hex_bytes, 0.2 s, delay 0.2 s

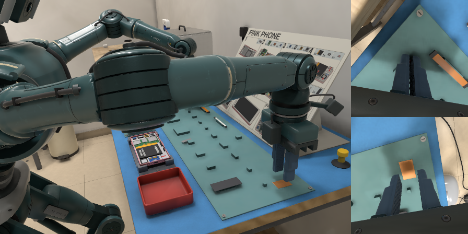R 194 339 458, 0 100 0, 27 0 -96, 25. L 25 362 939, 1 100 1, 75 0 -67, 4. Base. Camera 376, -3 40 92, 100 9 0

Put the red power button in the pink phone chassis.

800800800800800800C5C7F98077527FF80181CF79800800800
